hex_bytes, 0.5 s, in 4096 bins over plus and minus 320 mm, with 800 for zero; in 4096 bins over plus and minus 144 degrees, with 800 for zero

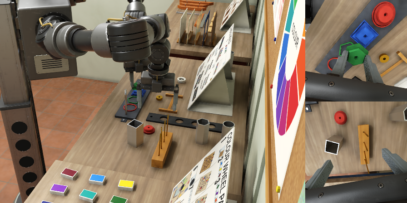R 28 677 1085, 0 100 0, 99 0 -12, 110. L -54 776 1422, 0 100 0, 97 0 25, 36. Base. Camera 860, 1 52 85, 100 -2 0

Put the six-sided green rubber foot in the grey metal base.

8008008008008008000007967A186F8047FD7F0C24800800800
